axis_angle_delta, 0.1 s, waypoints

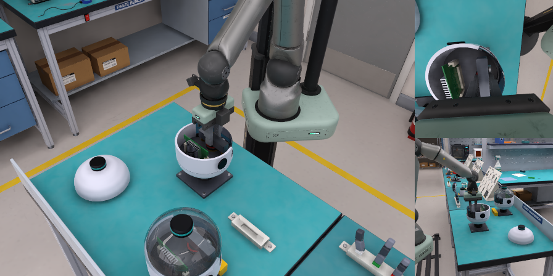R 334 -264 134, 0 0 -100, -64 77 0, 21. Base. Camera 1065 -337 799, -74 6 -67, 8 100 0

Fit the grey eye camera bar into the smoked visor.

position: 0.0 0.0 -0.2; gripper: 3.4
base: -0.1 0.0 0.0
